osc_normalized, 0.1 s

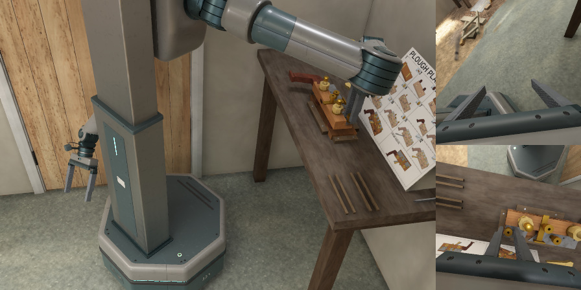R 443 -510 898, 0 0 -100, 54 84 0, 29. L -256 251 392, -56 -31 -77, -17 95 -26, 128. Base. Camera -753 -1030 1845, 53 51 -67, 71 -70 3

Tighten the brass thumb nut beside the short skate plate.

[0.000, 0.000, 0.000, 0.000, 0.000, 0.000, 1.00, 0.000, 0.000, 0.000, 0.000, 0.000, 0.000, -1.00, 0.000, 0.000, 0.000]
